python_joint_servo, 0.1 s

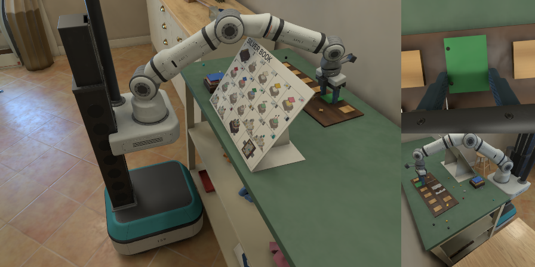R joints 23 49 57 8 59 -31, 759 -267 880, 27 1 -96, 8 -100 1, 55. Torso joints 360. Base. Camera -38 -1033 1506, 23 73 -64, 95 -31 -1
arm.servo_j([0.400, 0.855, 1.002, 0.140, 1.036, -0.540])
arm.gripper.move(0.055)
torso.move(0.360)
base.move(0.000, 0.000, 0.000)

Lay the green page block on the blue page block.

arm.servo_j([0.396, 0.836, 0.997, 0.132, 1.059, -0.530])
arm.gripper.move(0.046)
